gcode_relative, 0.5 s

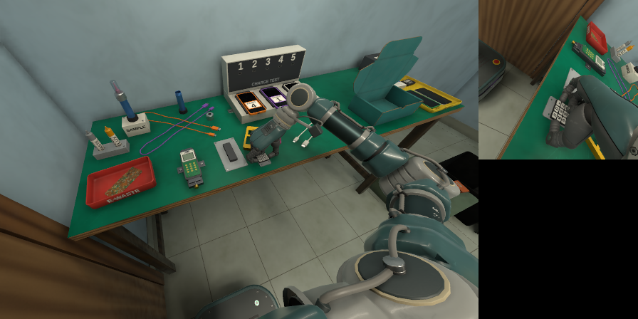R 458 -238 -2, 0 0 -100, -1 100 0, 21, tips 17 21 107, 17 71 108, 7 44 69, -10 40 62, -21 40 56. Camera 125 -32 455, 61 -23 -76, -35 -94 0

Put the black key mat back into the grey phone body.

G91 G1 X0.7 Y5.8 Z24.9 A0.0 B0.0 C0.0 S6.4
M100 (middle) 0.0 0.1 -3.3
M100 (ring) 0.1 0.8 -2.9
M100 (little) -0.4 1.0 -2.0
